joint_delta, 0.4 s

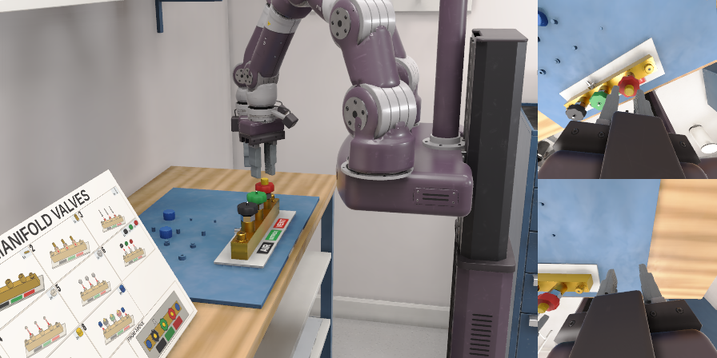R joints 10 22 31 98 0 29 -22, 425 -252 121, 0 0 -100, 21 -98 0, 41. L joints -43 19 34 91 0 36 2, 344 -74 147, 0 0 -100, -65 -76 0, 29. Torso joints 789. Base. Camera -32 1356 590, 23 -93 -30, -97 -24 -2

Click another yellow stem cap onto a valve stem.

R500501500499500500500500 L597495495499500502431500 B500500500
